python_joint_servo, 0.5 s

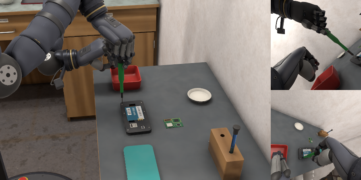R joints 18 11 -59 114 -19 -110 70, 411 -49 1023, 0 -10 -100, 93 -37 4, 3, tips 16 35 124, 16 59 125, 6 45 63, -10 43 56, -22 42 50. L joints 15 18 -90 84 -79 -97 104, 405 64 962, 84 25 -49, -51 3 -86, 0, tips 21 -44 80, 18 -48 125, 6 -43 74, -10 -40 67, -22 -39 60. Torso joints 921. Base. Camera 509 -868 1489, -6 83 -56, 100 7 -1
right.servo_j([0.318, 0.188, -1.024, 1.983, -0.338, -1.922, 1.226])
right.gripper.move(0.003)
right.move_thumb(0.016, 0.035, 0.124)
right.move_index(0.016, 0.059, 0.125)
right.move_middle(0.006, 0.045, 0.063)
right.move_ring(-0.010, 0.043, 0.056)
right.move_little(-0.022, 0.042, 0.050)
left.servo_j([0.254, 0.315, -1.575, 1.464, -1.382, -1.689, 1.819])
left.gripper.move(0.000)
left.move_thumb(0.021, -0.044, 0.080)
left.move_index(0.018, -0.048, 0.125)
left.move_middle(0.006, -0.043, 0.074)
left.move_ring(-0.010, -0.040, 0.067)
left.move_little(-0.022, -0.039, 0.060)
torso.move(0.921)
base.move(0.000, 0.000, 0.000)

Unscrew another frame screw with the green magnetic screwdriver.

right.servo_j([0.312, 0.192, -1.025, 1.976, -0.340, -1.909, 1.231])
right.gripper.move(0.000)
right.move_thumb(0.018, 0.054, 0.117)
right.move_index(0.019, 0.042, 0.118)
right.move_ring(-0.011, 0.042, 0.056)
left.move_index(0.017, -0.048, 0.124)
left.move_middle(0.006, -0.043, 0.075)
